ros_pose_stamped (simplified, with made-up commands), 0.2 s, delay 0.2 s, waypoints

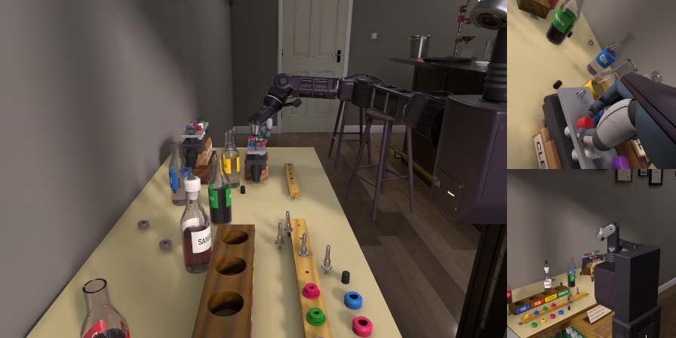R 501 -436 927, 5 4 -100, 75 65 6, 6, tips 12 25 104, 13 49 106, 6 38 53, -9 36 47, -18 35 43. Base. Camera 474 661 1245, 4 -94 -35, -100 -4 -1
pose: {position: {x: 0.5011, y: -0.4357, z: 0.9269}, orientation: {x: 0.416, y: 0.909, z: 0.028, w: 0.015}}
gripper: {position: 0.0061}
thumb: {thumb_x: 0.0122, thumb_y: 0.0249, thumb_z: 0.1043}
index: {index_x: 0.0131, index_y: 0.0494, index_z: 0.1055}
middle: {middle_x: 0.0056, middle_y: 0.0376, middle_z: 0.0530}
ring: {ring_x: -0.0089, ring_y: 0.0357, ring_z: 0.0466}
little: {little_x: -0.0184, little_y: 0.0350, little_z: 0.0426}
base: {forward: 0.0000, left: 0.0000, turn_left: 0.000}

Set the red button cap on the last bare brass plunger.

pose: {position: {x: 0.5015, y: -0.4357, z: 0.9270}, orientation: {x: 0.416, y: 0.909, z: 0.026, w: 0.012}}
gripper: {position: 0.0165}
thumb: {thumb_x: 0.0121, thumb_y: 0.0175, thumb_z: 0.1043}
index: {index_x: 0.0120, index_y: 0.0590, index_z: 0.1054}
middle: {middle_x: 0.0056, middle_y: 0.0377, middle_z: 0.0550}
ring: {ring_x: -0.0081, ring_y: 0.0352, ring_z: 0.0471}
little: {little_x: -0.0177, little_y: 0.0340, little_z: 0.0434}
base: {forward: 0.0004, left: 0.0004, turn_left: -0.001}
